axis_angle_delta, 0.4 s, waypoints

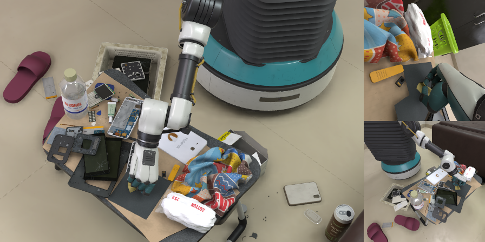R 651 -510 262, 1 -35 -94, 100 2 1, 0, tips 17 40 104, 19 53 106, 7 45 63, -10 42 56, -22 42 51. Camera 1507 -549 1716, -59 10 -80, 14 99 3

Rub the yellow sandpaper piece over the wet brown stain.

position: -2.7 1.3 2.9; rotation: -0.92 -0.40 0.00 0.2; thumb: 0.1 0.6 -0.1; index: 0.1 -0.5 -0.1; middle: 0.0 0.0 0.0; ring: -0.1 0.2 -0.1; little: 0.0 0.0 0.1
